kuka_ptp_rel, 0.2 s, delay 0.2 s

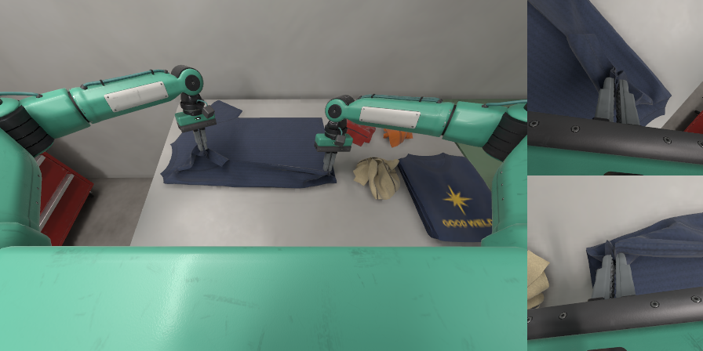R joints 82 41 -104 93 102 -86 49, 522 -232 873, -41 0 -91, -1 100 1, 4. L joints 81 40 -92 91 99 -95 85, 563 211 941, -34 -1 -94, -52 84 18, 5. Torso joints 678. Base. Head 0 58. Camera 125 0 1454, 53 0 -85, 0 -100 0

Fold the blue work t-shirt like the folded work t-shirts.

R: PTP_REL {A1 -1.37, A2 -2.82, A3 0.08, A4 -6.35, A5 2.88, A6 -3.44, A7 -3.36}
R: GRIP(6.1)
L: PTP_REL {A1 -0.35, A2 -3.18, A3 -1.42, A4 -6.68, A5 0.67, A6 -0.40, A7 -3.43}
L: GRIP(6.4)
SET_torso({t1 1.5})
